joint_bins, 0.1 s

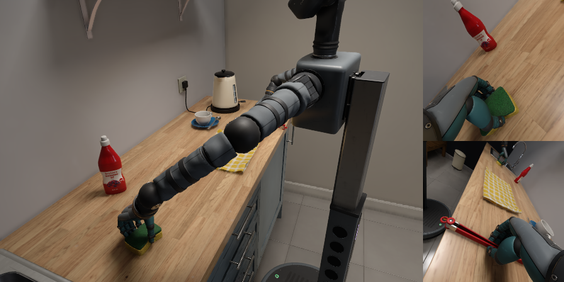R joints 62 66 -87 62 135 -69 -104, 409 -349 21, 1 5 -100, 16 99 5, 6, tips 15 36 123, 21 56 125, 4 58 125, -12 65 121, -27 55 109. L joints 54 87 -95 57 158 -37 -78, 350 571 24, 0 0 -100, -99 14 0, 45, tips 16 -11 125, 21 -72 126, 4 -70 126, -12 -67 122, -28 -66 110. Torso joints 845. Camera -202 962 639, 53 -72 -45, -82 -58 -4

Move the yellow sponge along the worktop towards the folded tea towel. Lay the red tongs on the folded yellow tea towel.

128 128 128 128 128 128 128 0 128 128 128 128 128 128 128 128 128 128 128 128 128 128 128 128 128 128 128 128 128 128 78 128 128 128 128 128 128 128 128 128 128 128 128 128 128 128 128
